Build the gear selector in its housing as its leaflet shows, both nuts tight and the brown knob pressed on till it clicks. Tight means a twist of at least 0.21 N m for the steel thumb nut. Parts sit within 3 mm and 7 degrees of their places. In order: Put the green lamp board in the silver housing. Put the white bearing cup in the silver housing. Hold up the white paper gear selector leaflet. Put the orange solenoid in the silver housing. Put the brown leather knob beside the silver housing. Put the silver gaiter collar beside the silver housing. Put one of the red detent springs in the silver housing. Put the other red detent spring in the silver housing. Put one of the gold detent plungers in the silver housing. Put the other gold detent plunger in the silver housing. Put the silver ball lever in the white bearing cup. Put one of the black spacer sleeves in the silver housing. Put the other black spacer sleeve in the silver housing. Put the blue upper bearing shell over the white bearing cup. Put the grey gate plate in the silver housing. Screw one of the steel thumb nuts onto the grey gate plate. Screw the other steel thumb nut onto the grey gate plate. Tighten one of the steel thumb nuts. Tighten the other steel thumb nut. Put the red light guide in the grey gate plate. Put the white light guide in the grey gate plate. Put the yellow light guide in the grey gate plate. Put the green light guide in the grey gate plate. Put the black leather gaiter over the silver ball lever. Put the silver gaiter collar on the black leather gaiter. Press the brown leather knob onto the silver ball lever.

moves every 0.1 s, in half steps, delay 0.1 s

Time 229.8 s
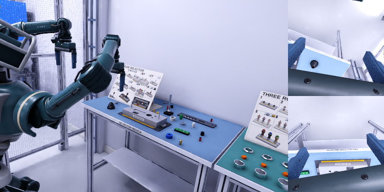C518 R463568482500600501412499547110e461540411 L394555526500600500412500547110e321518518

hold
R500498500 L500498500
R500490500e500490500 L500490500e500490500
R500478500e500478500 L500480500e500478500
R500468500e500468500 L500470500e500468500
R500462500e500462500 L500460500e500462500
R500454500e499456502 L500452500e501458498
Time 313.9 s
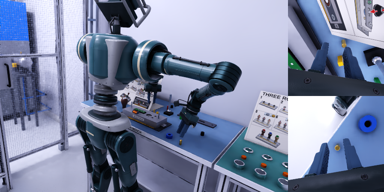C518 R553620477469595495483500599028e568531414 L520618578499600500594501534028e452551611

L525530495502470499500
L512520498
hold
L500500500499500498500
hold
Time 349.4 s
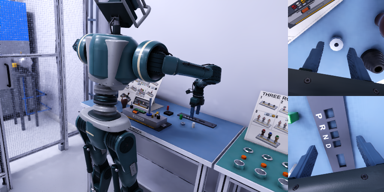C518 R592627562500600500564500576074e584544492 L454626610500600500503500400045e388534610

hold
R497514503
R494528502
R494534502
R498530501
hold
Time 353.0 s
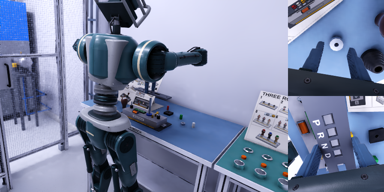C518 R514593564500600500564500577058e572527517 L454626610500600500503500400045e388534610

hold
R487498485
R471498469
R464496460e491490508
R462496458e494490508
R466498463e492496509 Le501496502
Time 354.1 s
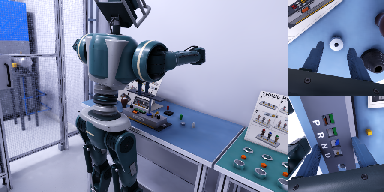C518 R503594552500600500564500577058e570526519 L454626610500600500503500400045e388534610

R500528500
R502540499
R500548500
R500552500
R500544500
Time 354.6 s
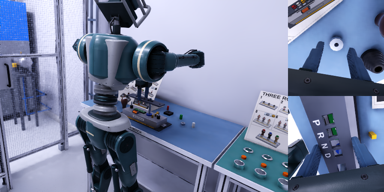C518 R503603552500600500564500577058e569531520 L454626610500600500503500400045e388534610

R500530500
R499516498
R500504500
hold
hold
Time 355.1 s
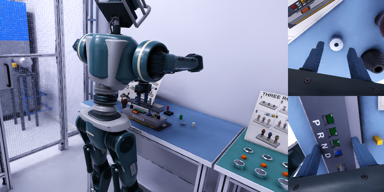C518 R503610552500600500564500577058e569536520 L454626610500600500503500400045e388534610

R500500500
R500504500
R500508500
R500508500
R500508500
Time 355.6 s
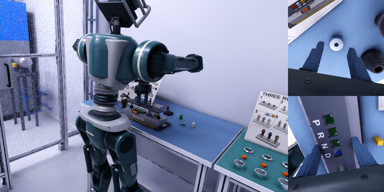C518 R503611552500600500564500577058e568536520 L454626610500600500503500400045e388534610

R499510498
R499512498
R499510498498500501500
R499508498
R499510498
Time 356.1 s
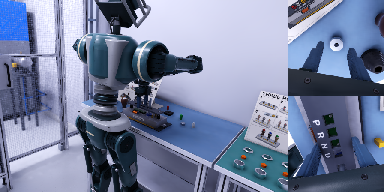C518 R503614552500600500564500577058e568538520 L454626610500600500503500400045e388534610

R499510498
R499508498
R499510498
R499510498
R497508497
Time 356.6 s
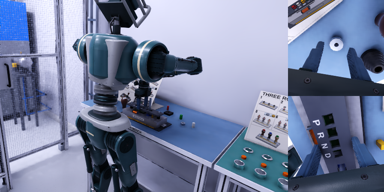C518 R503617552500600500564500577058e568540520 L454626610500600500503500400045e388534610

R497504497
hold
hold
L497518500
L496534498500498500500
L497538497
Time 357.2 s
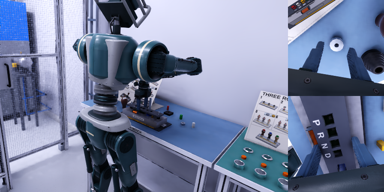C518 R503618552500600500564500577058e568540521 L454628610500600500503500400045e389534610

L500534497
L500520500
hold
L500500500
R497502497498500501510 L500500500500500500460
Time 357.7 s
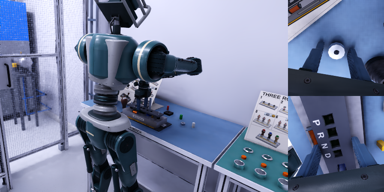C518 R503618552500600500564500577058e568540521 L453635610500600500504500400045e391537611

R497500497498500501505 L500500500500500500460
R500500500500500500500 L500500500500500500460
L500500500500500500465
hold
hold
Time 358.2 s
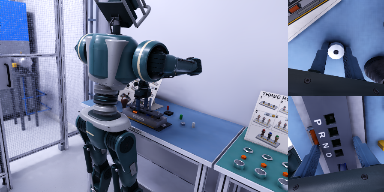C518 R503618552500600500564500577063e568541520 L453635610500600500504500400028e391537611

R500494500 L500496500
R500472500 L503476497500498500500
R501446502 L508452491500496500500
R503420500e506448498 L515430477500492500500
R503404500 L523416462500486500500
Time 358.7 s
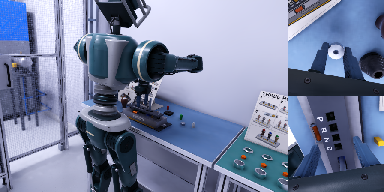C518 R503610552500600500564500577063e568537520 L454628608500600500507500400028e390536610

R516410497500492500500 L533422449500482503500
R533426493500482500500 L541436440500478503500
R555456488500474500500 L550458429498472501500e563488528
R568484484500466500482 L556480421500468500500e585492533
R574502482498462501500 L558490417500468500500
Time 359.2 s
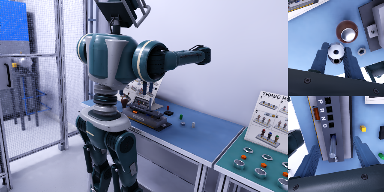C518 R512590550500600501551500586063e575524513 L466611592500600500528500404028e396531613

R574510482499462498500 L560492416498468501500
R574520482499462498500 L558492417498468501500
R572532483500462500500 L553492424500470500500
R572546483500462500500 L542494438499476498500
R574554482500464500500 L528496458499482498500e559502495
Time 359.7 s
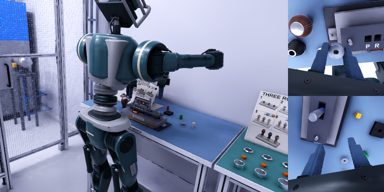C518 R533596545500600500517500598045e585527494 L482608570500600501554501416028e426534619

R572558483500464500500 L514498480e531496497
R574558482500462500500 Le507502499
R572558483502462499500 L500500500
R572556483502462499500
R572556483500462500500e504510465
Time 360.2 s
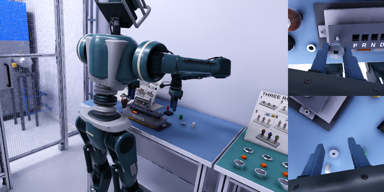C518 R553612540500600500482500598045e589533479 L485608566500600500559500419028e434535618

R570556483500464500500
R557544486500470500500
R539530491502480499500
R520516496502490499500
hold
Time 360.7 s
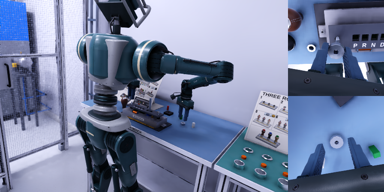C518 R568624537500600500457500590045e589537472 L485608566500600500559500419028e434535618

hold
hold
hold
L506512500
L510524502
L507524502
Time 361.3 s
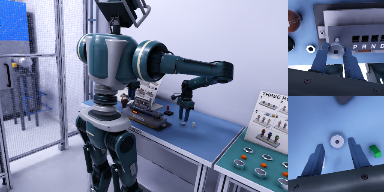C518 R569624537500600500457500590045e589537472 L485610566500600500559500419028e434535618

L503518500
L502518499
L499518498
L500518500
L500516500
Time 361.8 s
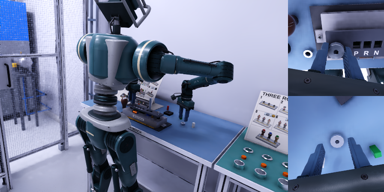C518 R569624537500600500457500590045e589537472 L486616566500600500559500419028e435539618

hold
hold
R505518503500498500500
R507536505500496500500
R504540505
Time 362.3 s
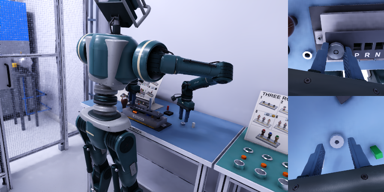C518 R569627537500600500456500590045e589538472 L486617566500600500559500419028e435540618

R501536502
R500522500
hold
hold
R502500499500500500460
R502500499500500500460
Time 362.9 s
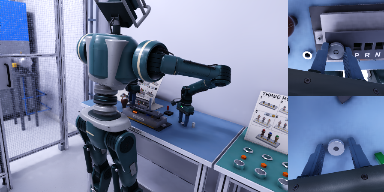C518 R569633538500600500455500589045e589541475 L486617566500600500559500419028e435540618

R500500500500500500460
hold
hold
hold
R498496501
R492476499500496500500
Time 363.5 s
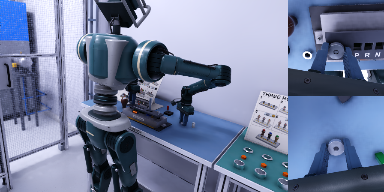C518 R570633537500600500455500589028e589541474 L486617566500600500559500419028e435540618

R482456497500490500500
R458446494500480500500
R435444492498470501500
R424444491498464501500
R423446489500464500500e498474523
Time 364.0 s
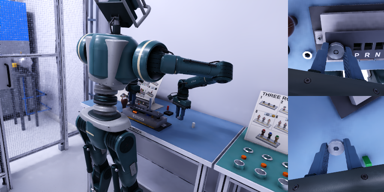C518 R561622536500600500442500582028e589537473 L486617566500600500559500419028e435540618

R423454489500464500500e499472527
R423460489498462501500
R426466489498462501500
R428470490500466500500
R440478491500472500500
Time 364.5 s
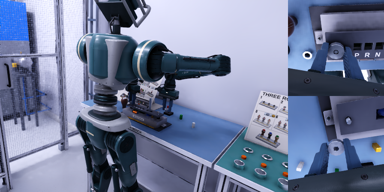C518 R539610533500600500417500556028e588531482 L486617566500600500559500419028e435540618

R455484493498478501500
R477492498
R494498500
R500500500501500502500
hold
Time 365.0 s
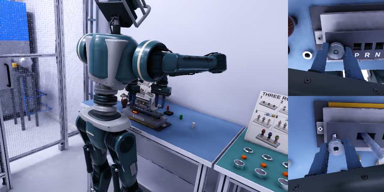C518 R529606532500600499409500542028e587530489 L486617566500600500559500419028e435540618

R502502499
R502512496
R502524493
R502524496
R499520498
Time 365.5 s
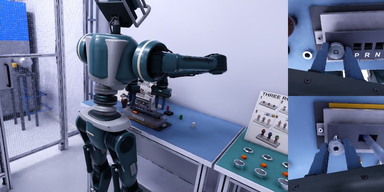C518 R530609531500600500409500542028e587531488 L486617566500600500559500419028e435540618

R500518500
R500518500
R500518500
R500514500
R500508500
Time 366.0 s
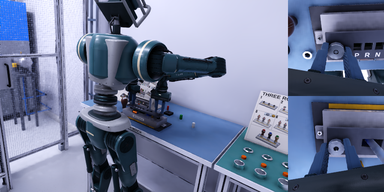C518 R530614531500600500409500542028e587534488 L486617566500600500559500419028e435540618

hold
R499502498
hold
L500500500500500500500
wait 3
R499502498500546500500 L500502500500544500500
R499502498500592500500 L499504498500588500500
R499502498498610501500 L499504498500602500500e514478498
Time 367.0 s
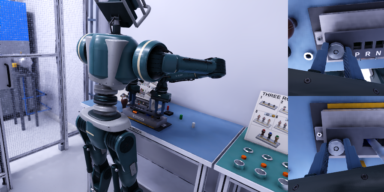C518 R530615531500600500416500554028e587536488 L486617566500600500547500412028e436539618

R499502498498610501500 L499504498500604500500
R499502498498610501500 L499504498501606502500
R499502498497610500500e499522493 L499504498501604502500e520478499
R499502498497610500500 L499504498500604500500
R499502498498610501500 L499504498500604500500e516472497
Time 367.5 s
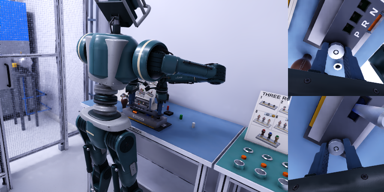C518 R530615531500600501504499600028e587542485 L486617566500600501454501411028e439533617

R499500498498610501500 L499504498500604500500
R499500498498610501500e498520491 L497504497500604500500
R497500497498610501500 L497504497500606500500
R497500497498608501500 L497504497501606502500e520478493
R497500497498608501500 L497504497501604502500
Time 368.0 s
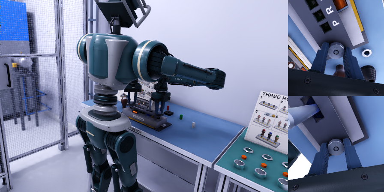C518 R530615531500600501588499547028e586548482 L486617567500600501400501491028e443526617

R497500497498610501500e496520493 L497504497500604500500e519474492
R496500498498610501500 L497504497500604500500
R496500498498610501500 L497504497500606500500e502502499
R496500498500608503500 L496504498500604500500
R496500498500610503500e494522490 L496504498500604500500e503504500
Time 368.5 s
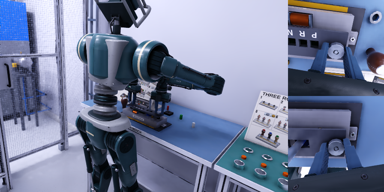C518 R530615531501600501585499447028e585555480 L486617566501600501437500578028e446521615

R496500498500610503500 L496504498501606502500e503504500
R494500500500608503500 L496504498501604502500
R494500500500610503500 L496504498501604502500
R494500500500602503510 L496504498501598502510
R494500500500562503506 L496504498500562500506
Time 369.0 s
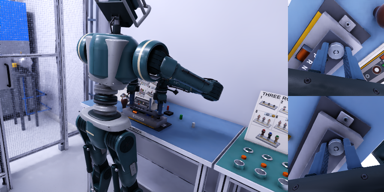C518 R530615531501600500497500400028e583561477 L486617566501600500530499595028e447519615

R498500501500522500500
hold
R500500500500492500500 L500500500501492502500
R500500500500454500500e507486505 L500500500501456502500
R500500500500416500500 L500500500500416500500
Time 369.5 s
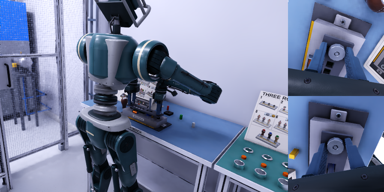C518 R530615531501600500472500404034e582563477 L486617566501600500553499585034e448518614

R500500500500398500500 L501500502500398500500e486518509
R500500500501394502500 L500500500500394500500
R500500500501396502500 L500500500500394500500
R500500500500394500500 L500500500500394500500
R500500500500394500500e507472515 L501500502500394500500
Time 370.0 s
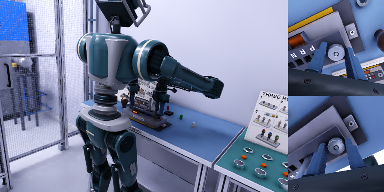C518 R530615531500600500559500419034e584557479 L486617566500600501465499594034e445524616

R500500500500394500500 L500500500500394500500
R500498500500396500500 L500500500500396500500e488524505
R500500500501394502500 L500500500500394500500
R502502499501394502500 L500502500499396498500
R502500499502394499500 L500502500499394498500e484522503
